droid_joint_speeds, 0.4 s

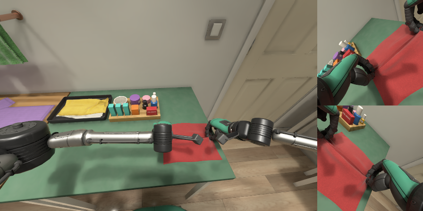R joints 71 90 -92 133 37 -41 55, 408 -276 807, 1 1 -100, 98 18 1, 0, tips 16 43 122, 23 57 125, 5 54 123, -10 43 56, -22 42 51. L joints 72 20 -92 113 26 -87 85, 412 -67 807, 1 1 -100, -99 17 0, 0, tips 18 -42 123, 24 -57 125, 7 -54 124, -10 -43 56, -22 -41 51. Torso joints 226. Base. Head -5 36. Camera 150 -8 1280, 71 -7 -70, -9 -100 1

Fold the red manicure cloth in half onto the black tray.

[0.04, 0.02, 0.06, 0.03, 0.15, -0.06, -0.09, 1.00, 0.000, 0.000, 0.000, 0.000, 0.000, 0.000, 0.000, 0.000, 0.000, 0.000, 0.000, 0.000, 0.000, 0.000, 0.000, 0.02, 0.00, 0.04, 0.03, 0.04, -0.04, -0.02, 1.00, 0.000, 0.000, 0.000, 0.000, 0.000, 0.000, 0.000, 0.000, 0.000, 0.000, 0.000, 0.000, 0.000, 0.000, 0.000, 0.000, 0.000, 0.000, 0.000, 0.00, 0.00]
